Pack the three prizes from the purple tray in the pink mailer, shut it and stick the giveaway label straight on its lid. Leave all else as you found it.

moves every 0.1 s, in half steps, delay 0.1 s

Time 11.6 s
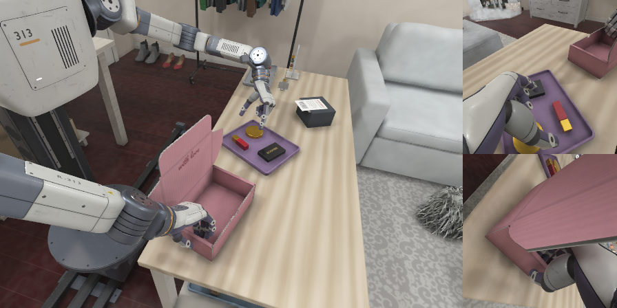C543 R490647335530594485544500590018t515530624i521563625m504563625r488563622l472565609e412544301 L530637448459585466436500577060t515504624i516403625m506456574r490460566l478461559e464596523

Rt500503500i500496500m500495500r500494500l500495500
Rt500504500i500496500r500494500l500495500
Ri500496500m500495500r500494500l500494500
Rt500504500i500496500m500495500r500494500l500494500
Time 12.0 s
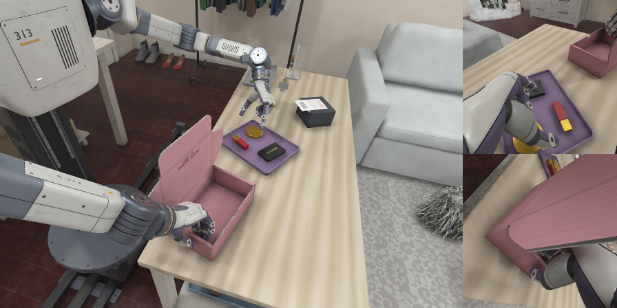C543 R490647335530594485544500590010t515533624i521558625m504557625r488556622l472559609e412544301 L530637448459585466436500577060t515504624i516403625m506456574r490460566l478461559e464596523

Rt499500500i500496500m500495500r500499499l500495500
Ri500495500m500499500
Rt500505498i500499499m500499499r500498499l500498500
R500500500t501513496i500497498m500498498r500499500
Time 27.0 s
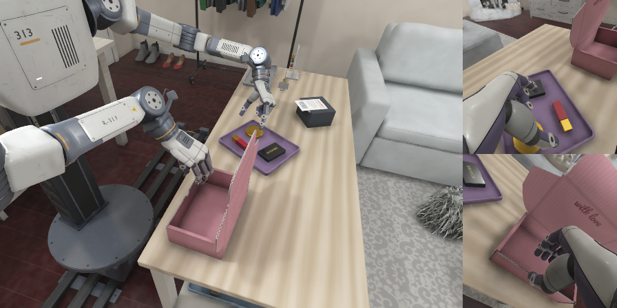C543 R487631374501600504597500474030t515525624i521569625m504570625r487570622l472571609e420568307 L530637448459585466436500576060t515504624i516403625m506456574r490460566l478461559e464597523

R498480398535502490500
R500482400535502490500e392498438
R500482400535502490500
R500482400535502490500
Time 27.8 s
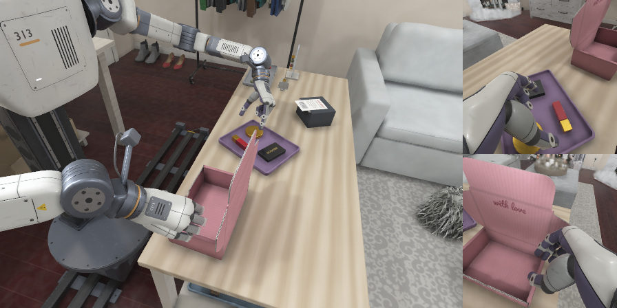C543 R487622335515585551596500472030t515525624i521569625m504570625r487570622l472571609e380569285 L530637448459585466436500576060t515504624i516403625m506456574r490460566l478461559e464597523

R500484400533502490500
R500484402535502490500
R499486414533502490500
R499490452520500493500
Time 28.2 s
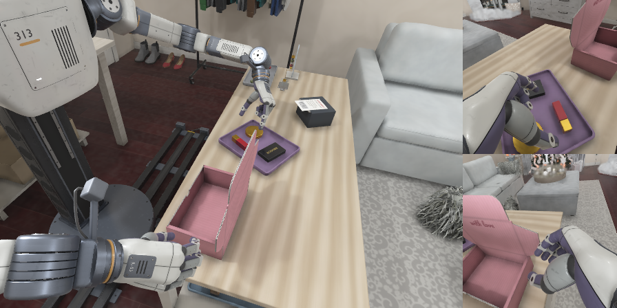C543 R487618315522569569595500470030t515525624i521569625m504570625r487570622l472571609e372574284 L530637448459585466436500576060t515504624i516403625m506456574r490460566l478461559e464597523

hold
hold
R500500502
hold
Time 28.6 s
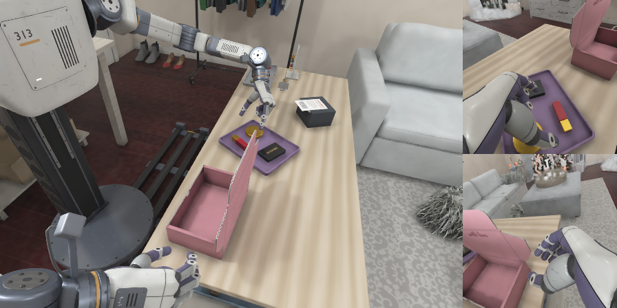C543 R487616309524562575595500470030t515525624i521569625m504570625r487570622l472571609e371578285 L530637448459585466436500576060t515504624i516403625m506456574r490460566l478461559e464597523

Rt500498501i500503501m500498500
Rt499489502i498514503m501487491r501492496l501498499
Rt499476501i496526501m501476474r502479482l504483493
Rt500470499i495527498m502478460r502471462l507468475
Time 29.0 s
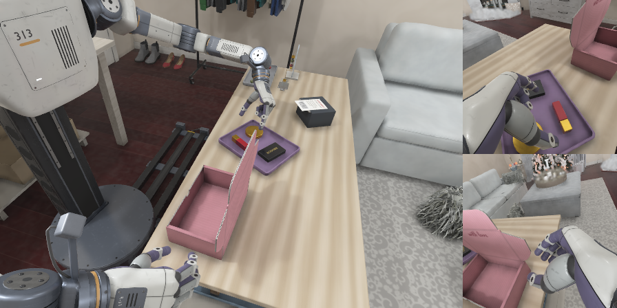C543 R487616309524562575595500470033t515521625i521574627m504565623r487568621l472571609e371578285 L530637448459585466436500577060t515504624i516403625m506456574r490460566l478461559e464597523

Rt501474497i496522496m501488462r502481455l506471458
Rm501499480r501493465l502486460
Ri499506498m501498492r500500482l500498478
Rm500500495r500500494l500501492
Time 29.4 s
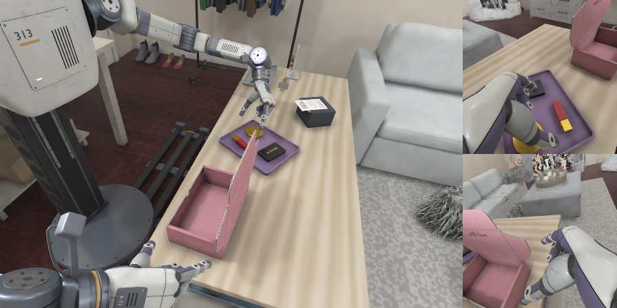C543 R487616309524562575595500470069t515490624i515604624m506544579r490540573l479537569e371578285 L530637448459585466436500577060t515504624i516403625m506456574r490460566l478461559e464597523

Rr500500498l500501497
Rr500500499 L491514490
Rr500500499 L481534479
L474550469
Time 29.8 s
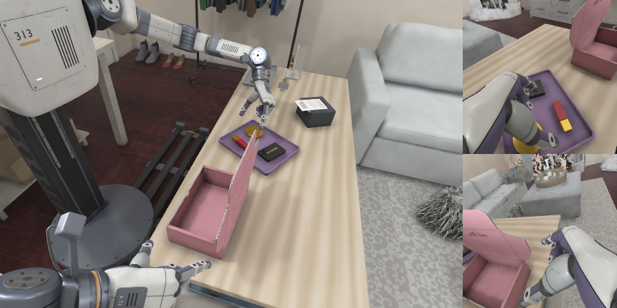C543 R487616309524562575595500470070t515488623i515602625m506544574r490540567l478539560e371578285 L529638447459585466436500576060t515504624i516403625m506456574r490460566l478461559e464597523

L472556470
L476554473500500498500
L481548479
L485540485
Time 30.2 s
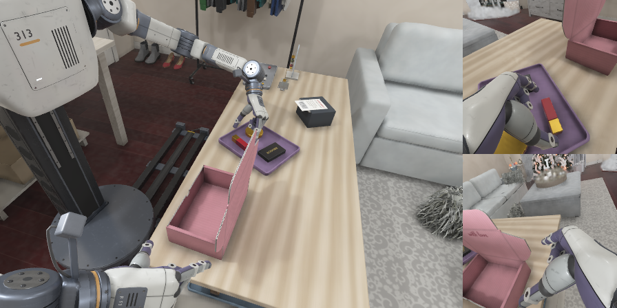C543 R487617309524562575595500470070t515488623i515602625m506544574r490540566l478539560e371578285 L525647442459585466436500577060t515504624i516403625m506456574r490460566l478461559e462602522

L487532491t500496500i500504500
L492522494t500487500i500514500
L496512496t500487500
Lt500495500i500502500
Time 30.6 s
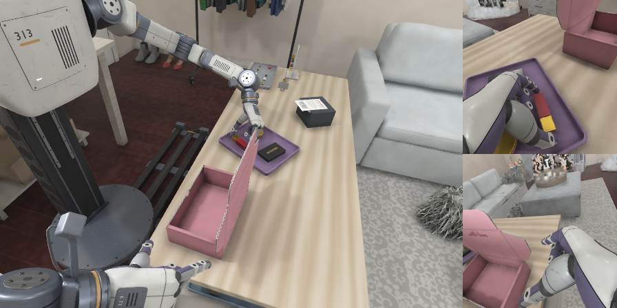C543 R487616309524562575595500470070t515488623i515602625m506544574r490540566l478539560e371578285 L522655439460585466436500577052t515499624i516408625m506456574r490460566l478461559e460605521

Lt500494501i500505501m500500499r500500499l501500499
Lt500488501i500512501m500500497r500500497l501500497
Lt500484500i501518500
Lm500500497r500500497
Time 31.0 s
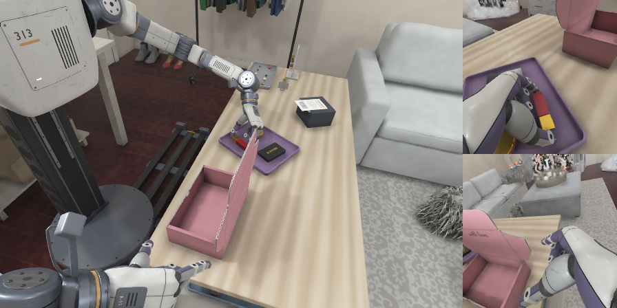C543 R487616309524562575595500470070t515488623i515602625m506544574r490540566l478539560e371578285 L521656439460585466436501577048t516496625i515411626m506456573r490460565l479461558e460605521

Rt500507501i500492500 L500494500t500483500m500500497r500500497l501499498
Rt500511501i500488500 L500474500m500500497l501499498
Rt500515501 L498446496m500500497r500500497l500499498
Rt500512500i500489500 L493424482500498500500
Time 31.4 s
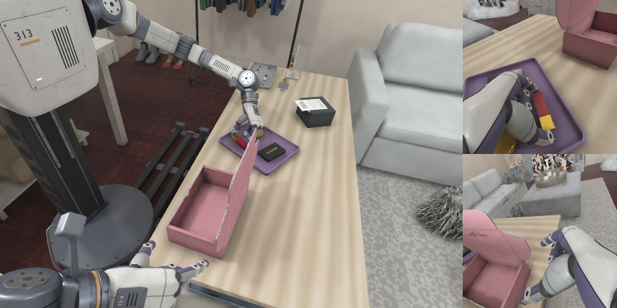C543 R487617309524562575595500470060t515494624i515594626m506544574r490540566l478539560e371578285 L521654439460585466436500577047t515496625i516411626m506456569r490460561l479460555e460604521

Rt500512500i500487500 L488418461500492500500m500500497r500499497l500500498
Rt500513500i500487500 L480432433500480500500
Rt500512500i500488500 L471452414500472500500m500500497r500499497l500499498
Rt500511500i500490500 L466468402498470500500
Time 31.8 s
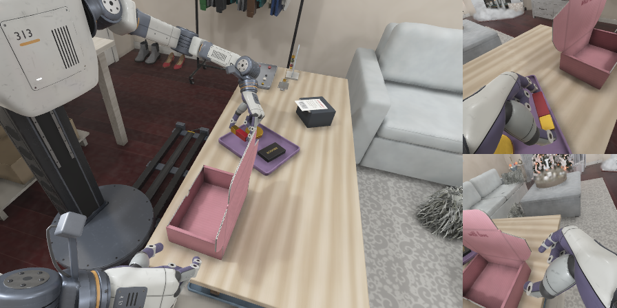C543 R487616309524562575595500470037t515510624i515579625m506544574r490540566l478539560e371578285 L519639431462585464431500572047t515496625i516411626m506456566r490459558l479460553e462600523

Rt500509500i500495500 L468476398498470502500t501484500m500499498r500499498l500499498
Rt499500500i500499500 L470484398498470502500
Rt500503499i500494499r500500499l501500499 L470490396500468500500
Rt500503500i500498500r500500499l501500500 L468496396500468500500r499498500
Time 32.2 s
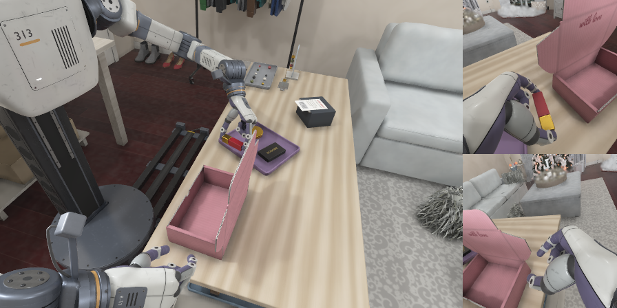C543 R487616309524562575595500470022t515521625i515571625m506544574r490540566l478539560e371578285 L513634410470585456417500556048t515496625i516411626m506455563r490458556l478458551e465604516

Rt500506499i500495499l501500499 L470500396500468500500
Rt500500501i500501500 L472502396500468500500
Rt500502500i500498500 L470502396500468500500
Rt500500501i499502501r500500501l500500501 L470502396500468500500
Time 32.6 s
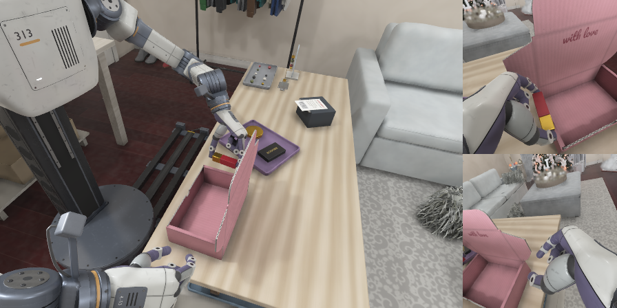C543 R487616309524562575595500470017t515524624i516568625m506544574r490540566l479539559e371578285 L507633389481585451407500537048t515496625i516411626m506455563r490457556l478458551e467616498

Rt500501500 L470504396500468498500
L470504394500468498500e484530375
L470504396500470500500e483518377
L470504396500470500500e478510373
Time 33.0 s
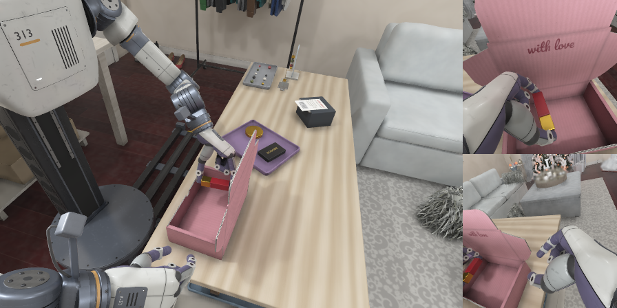C543 R487616309524562575595500470018t515524625i515570626m506544574r490540566l479539560e371578285 L501634367492585447401500515048t515496625i516411626m506455563r490457556l478458551e465625473

L472504407500472500500t502484500i500517500
L485500445
L495500482
hold
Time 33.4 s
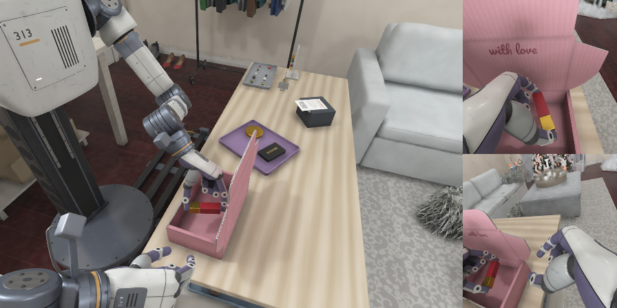C543 R487617309524562575595500470018t515524625i515570626m506544574r490540566l479539560e371578285 L496634349501585447400500497048t516496625i515411626m506455563r490457556l478458551e461626451

L500500504500500500500
hold
hold
hold
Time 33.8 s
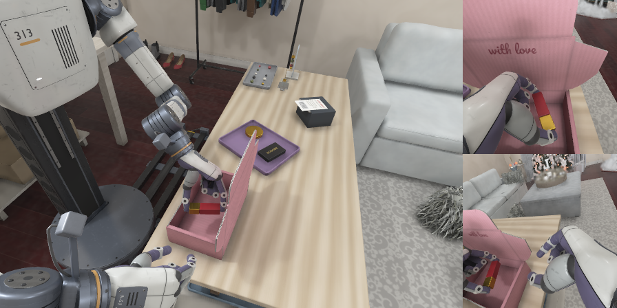C543 R487616309524562575595500470018t515524625i515570626m506544574r490540566l479539560e371578285 L496635349502585447400500497048t516496625i515412626m506455563r490457556l478458551e461626451

L497524490
L495550480
L493566478t500483499
L495564484
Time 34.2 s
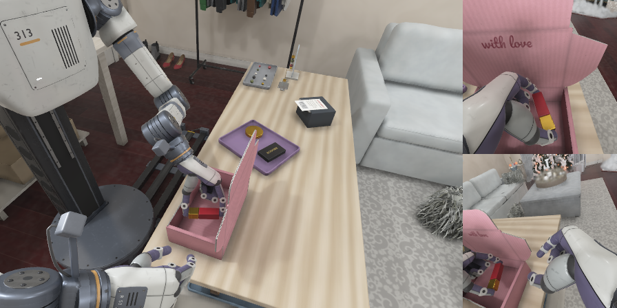C543 R487616309524562575595500470018t515524625i515570626m506544574r490540566l479539560e371578285 L496639348501585447400500497048t516496625i515412626m506455563r490457556l478458551e459627450

L498560492e488510507
L500556498
L502544502
L498534500t500488500i501513500
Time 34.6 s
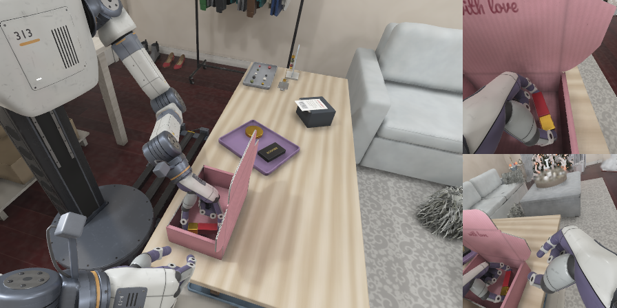C543 R487616309524562575595500470018t515524625i515570626m506544574r490540566l479539560e371578285 L495652345502585447400500497048t515496624i515411626m506455563r490457556l478458551e456629451

L500518500t500496500i500504500
L500508500t500501500i500499500
Lt500503500i500497500
Lt500504500i500496500
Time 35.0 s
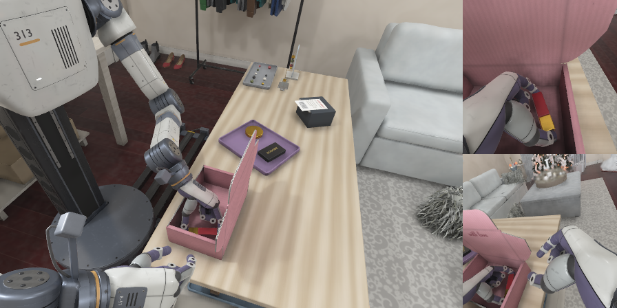C543 R487616309524562575595500470018t515524625i515570626m506544574r490540566l479539560e371578285 L495656345502585447400500497049t515497624i515411626m506455563r490457556l478458551e454631452

hold
Lm500501503r500502502l500501502
Li500499500m500501507r500501503l500501503
Lm500502507r500502506l501503504
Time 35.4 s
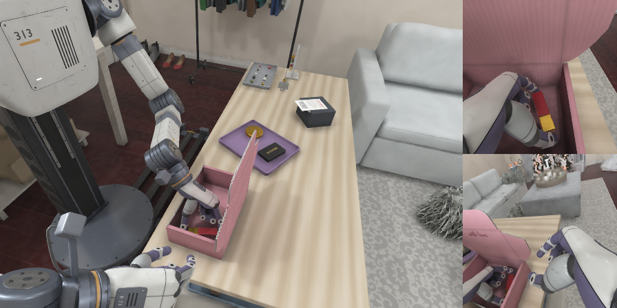C543 R487616309524562575595500470018t515524625i515570626m506544574r490540566l479539560e371578285 L495657346502585447400500497055t515501624i515407626m506456565r490458557l478459552e454631452

Li500499500m500500506r500500504l501501505
Lm500500504r500500504
Lm500500503r500500502l500500503
Lm500500502r500500502
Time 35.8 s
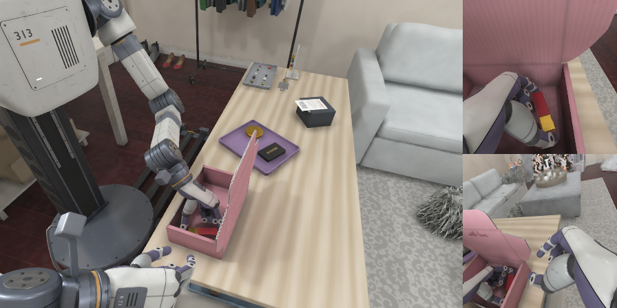C543 R487616309524562575595500470018t515524625i515570626m506544574r490540566l479539560e371578285 L495657345502585447400500497055t515501624i515406626m506457573r490458563l478461557e454631452

Lr500500502l500500502
L500484500r500500502
L500456502r500501501
L502426508498494500500r500501501e518486493
L503406516496488498500e520484493
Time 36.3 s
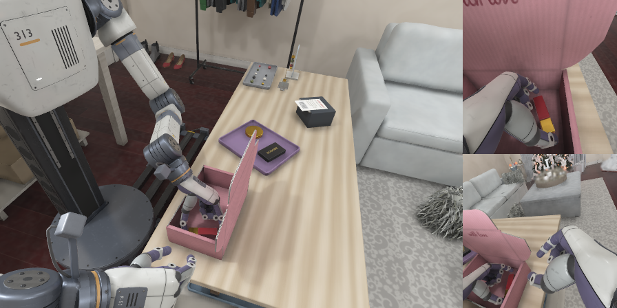C543 R487616309524562575595500470018t515524625i515570626m506544574r490540566l479539560e371578285 L495651346502585447400500497055t515501624i515406626m506457574r490459565l478461559e455630451

L510408539496484498500t500510499i501490498
L518430569496482498500
L524462595496482498500t500508499
L526486607494482498500i500497500e499514582
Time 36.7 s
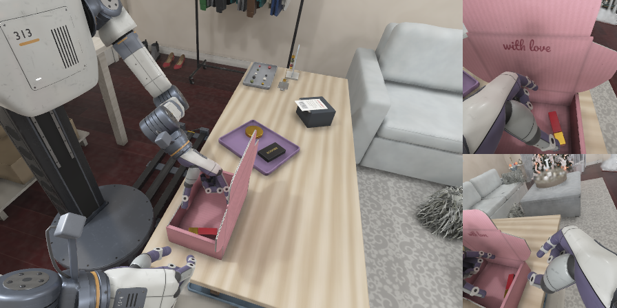C543 R487617309524562575595500470018t515524625i515570626m506544574r490540566l479539560e371578285 L498635356509583445401501485068t515510623i515397624m506457574r490459566l478461559e458628453

L529496612494482498500e496512592
L529500612494482498500e492508595
L529500610496482498500e488504593
L529500608496482498500e483498591
